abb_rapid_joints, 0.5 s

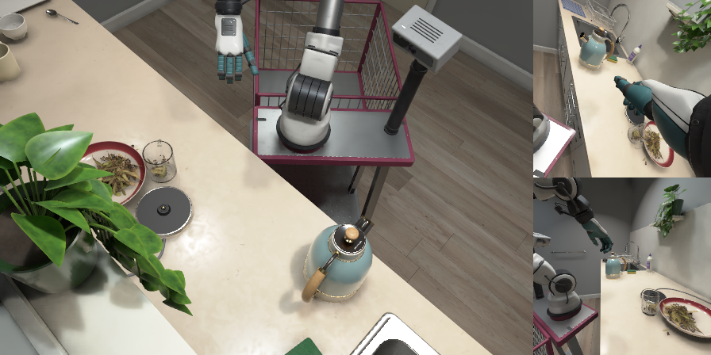R joints 19 -46 -40 126 2 70 -55, 332 -316 286, 0 1 -100, 100 0 0, 0, tips 65 96 79, 23 81 105, 4 84 111, -13 78 106. Camera 1175 -284 1099, -54 5 -84, 1 100 5
MoveAbsJ [18.8,-46.3,-40.0,126.3,2.0,69.5,-55.1], vmax, fine, tool0;
g_MoveTo 0.0;
Set_thumb [64.6,96.0,79.4];
Set_index [22.9,80.8,104.5];
Set_middle [4.5,84.0,111.5];
Set_ring [-13.5,78.4,106.0];

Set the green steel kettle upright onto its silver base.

MoveAbsJ [6.9,-36.0,-41.4,125.0,11.1,68.9,-54.0], vmax, fine, tool0;
Set_thumb [64.7,95.9,79.4];
Set_index [22.6,81.0,105.1];
Set_middle [4.4,83.9,111.4];
Set_ring [-13.6,78.1,105.6];
